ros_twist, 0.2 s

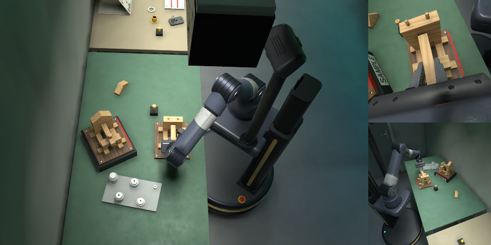R 210 415 112, 42 -56 -71, -80 -60 0, 22. Base. Camera -203 1100 1620, 24 -45 -86, -81 -58 8

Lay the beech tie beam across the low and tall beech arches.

twist: {linear: {x: 0.012, y: -0.011, z: -0.016}, angular: {x: 0.04, y: 0.01, z: 0.00}}
gripper: {position: 0.009}
cmd_vel: {linear: {x: 0.000, y: 0.000}, angular: {z: 0.00}}
